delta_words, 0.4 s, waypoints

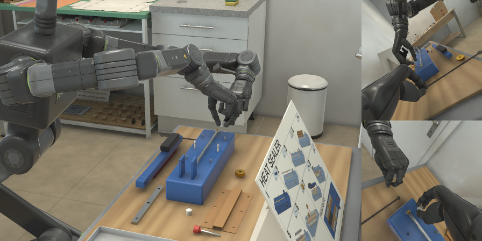R 116 635 1502, 0 100 0, 100 0 2, 5, tips 15 37 124, 24 56 125, 6 59 125, -10 43 56, -22 42 51. L 153 684 1624, -13 93 -36, 30 38 87, 0, tips 13 -42 124, 24 -48 125, 6 -53 124, -10 -42 60, -22 -41 54. Base. Camera 753, 0 39 92, 100 1 0

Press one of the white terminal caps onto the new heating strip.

R left 13 down 2 away 16 tipaway 0 close 5t502515494i498493497m500493497r500500500l501499501 L right 0t501497499i501498500m500501500r500500499l501500500 B500500500
